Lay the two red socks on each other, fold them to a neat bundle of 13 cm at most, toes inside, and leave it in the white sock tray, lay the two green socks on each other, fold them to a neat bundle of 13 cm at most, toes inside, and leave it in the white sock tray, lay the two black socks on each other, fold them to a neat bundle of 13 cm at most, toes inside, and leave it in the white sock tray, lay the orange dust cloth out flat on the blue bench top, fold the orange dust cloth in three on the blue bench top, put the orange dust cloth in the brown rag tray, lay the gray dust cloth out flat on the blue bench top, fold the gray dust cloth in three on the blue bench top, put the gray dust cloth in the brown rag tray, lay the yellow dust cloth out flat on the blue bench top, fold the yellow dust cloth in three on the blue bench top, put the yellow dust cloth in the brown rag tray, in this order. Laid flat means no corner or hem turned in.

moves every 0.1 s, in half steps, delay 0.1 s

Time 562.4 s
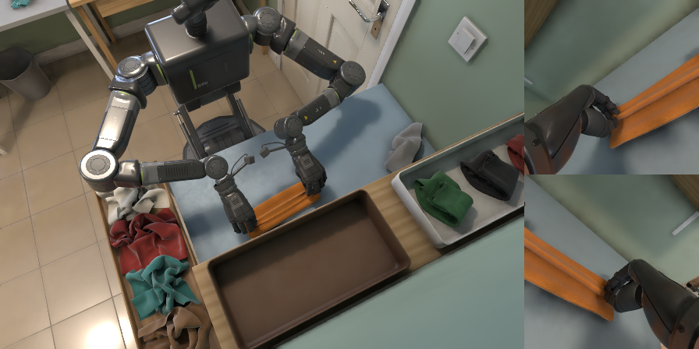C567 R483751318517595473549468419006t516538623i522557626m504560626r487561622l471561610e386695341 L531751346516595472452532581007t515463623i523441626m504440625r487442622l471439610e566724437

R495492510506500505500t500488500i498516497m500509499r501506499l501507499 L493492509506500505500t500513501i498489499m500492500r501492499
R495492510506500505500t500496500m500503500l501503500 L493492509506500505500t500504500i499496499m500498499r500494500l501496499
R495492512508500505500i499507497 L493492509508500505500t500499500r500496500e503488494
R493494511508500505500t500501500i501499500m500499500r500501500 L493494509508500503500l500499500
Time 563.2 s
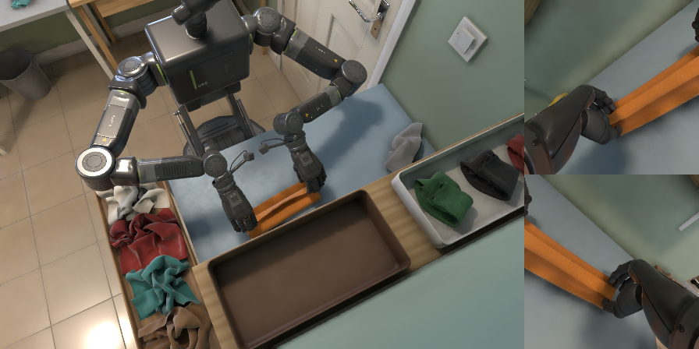C567 R481750322511598482550479416028t515529624i521574625m504570625r488570621l472572610e386692341 L529749350511598482450521584032t515477625i521429625m504429625r488429622l472427609e566721435

R493490513506500505500t500492502i500497501m500500501r500501500l500501500 L493492513508500505500
R493488513506500505500 L493490513506500505500
R493486513506500505500t499489502m500502501 L493486513506500503500
R493484513508500505500r500501500 L493486513506500503500
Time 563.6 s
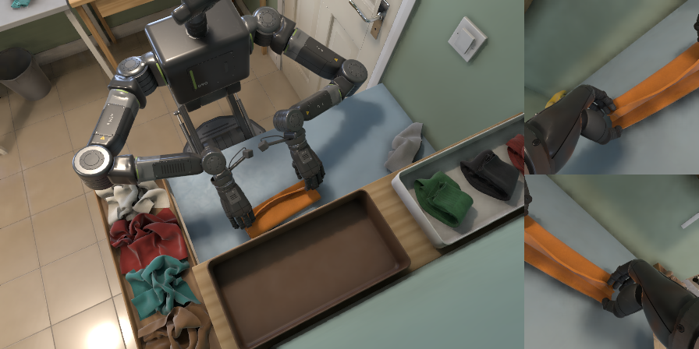C567 R479748325508599486551484415030t515526624i521571626m504570625r488570622l472572610e385690341 L527748353508599486449516585032t515477625i521429625m504429625r488429622l472427609e567720435

R490484515508500505500 L493484513508500503500
R490482515506500503500 L490482515508500505500
R490480515506500503500 L490478515506500503500
R490478515506500503500 L490478515504500502500
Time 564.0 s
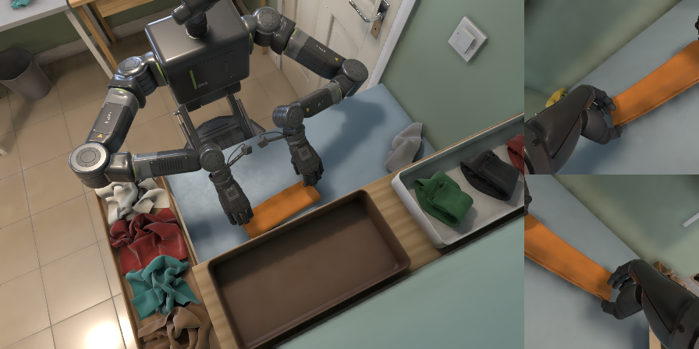C567 R478745328506599491551489415032t515524624i521570626m504571625r488571622l472572610e384688342 L525745356505599491449511585032t515477625i521429625m504429625r488429622l472427609e567719434

R493480513506500503500 L492480515504500502500
R495482512 L495482512504500502500
R495486508502500502500 L495486508504500502500
R495490506
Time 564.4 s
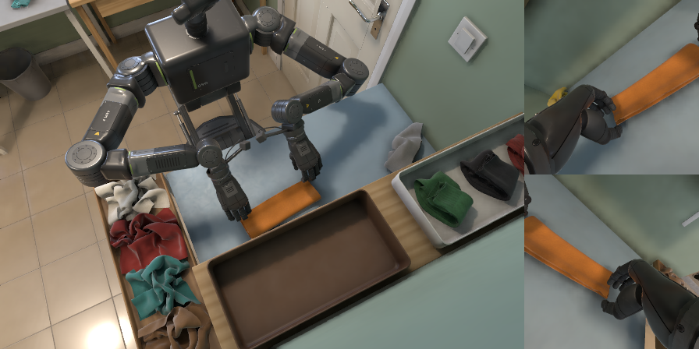C567 R476742330504600494551492414032t515523624i521570626m504571625r488571622l472572610e383686342 L524742358504600493449508586032t515477625i521429625m504429625r488429622l472427609e567717433

R498496504 L498496504
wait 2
R500498502
R504500500500500498500t500495500i500504500m500504500r500504500l500505500 L500500498498500500500t500505500i500496501m500496500r500495500l500496500
R510504497501500494500 L499504492494500503500
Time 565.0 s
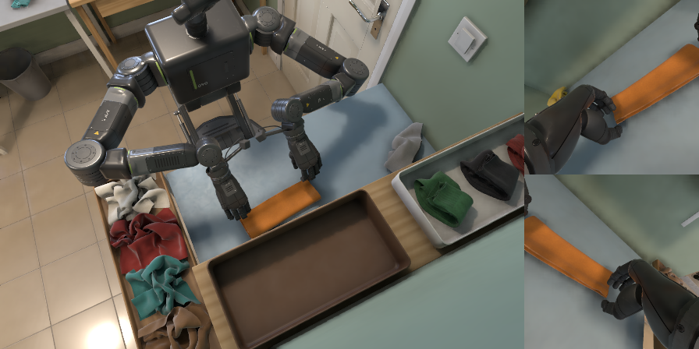C567 R476741330504600494551493414032t515523624i521570626m504571625r488571622l472573610e383685342 L524741358503600494449507586032t515477625i521429625m504429625r488429622l472427609e567717433

R519510494501500488500i500504500r500504500 L498510484489500505500t500504500
R527514493500500484500 L498514478487500509500i500499500
R529516491500502482500 L499518476487500509500
R527518493500502484500 L498518478487500509500
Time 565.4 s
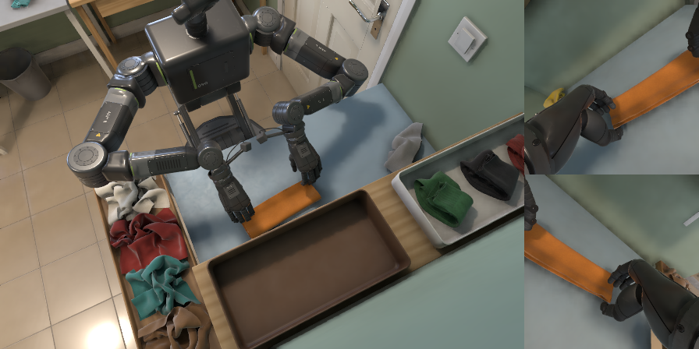C567 R480743329510599495551490414041t515519624i521575626m504574625r488575622l472577610e384688342 L523743355500599488449510585040t515481625i521426626m504425625r488424622l472423609e566719434

R523516494501500486500 L496516481487498507500e501512508
R519516496501500490500e506512497 L497516488489498505500
R510516497501500494500 L497516492494500503500
R504516500 L498516496
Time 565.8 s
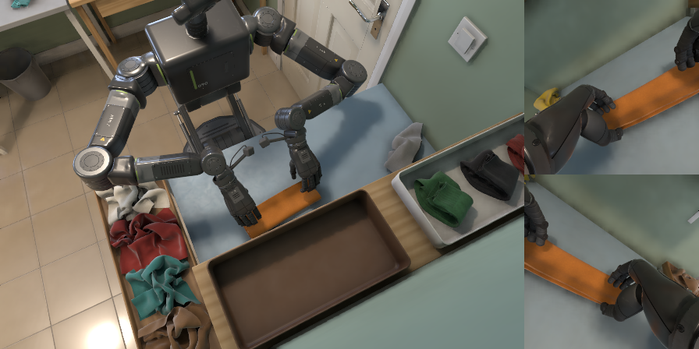C567 R485747328520598495549486414041t515519624i521575626m504574625r488576622l472577610e385692341 L523747351496598480447514584041t515481625i521426626m504425625r488424622l472423609e567722436

R502514502498500498500 L500514500
R500514502 L500514502
R500516502 L500514502
R500514502 L498516502
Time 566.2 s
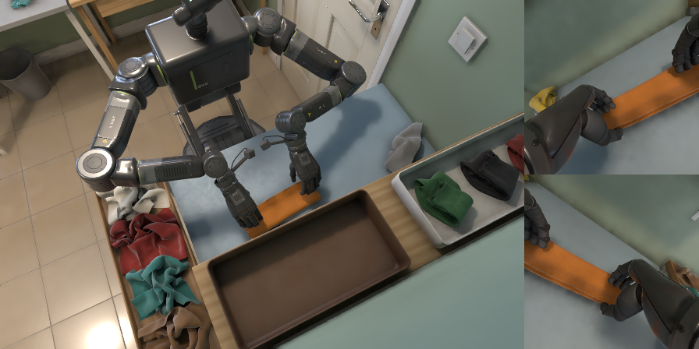C567 R486751327521598495549485414041t515519624i521575626m504574625r488576622l472577610e386694341 L523751350495598479448515584041t515481625i521426626m504425625r488424622l472423609e566724437

R500514502 L498516502
R498512502 L500512502
R498510502 L500508502
R498508502 L500506502
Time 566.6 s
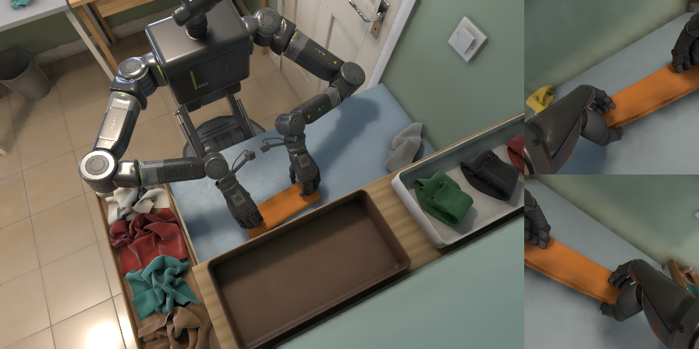C567 R486753327521598495549485414041t515519624i521575626m504574625r488576622l472577610e386696341 L523753350495598479448515584041t515481625i521426626m504425625r488424622l472423609e566726438

L498506502
hold
hold
Lr500501500
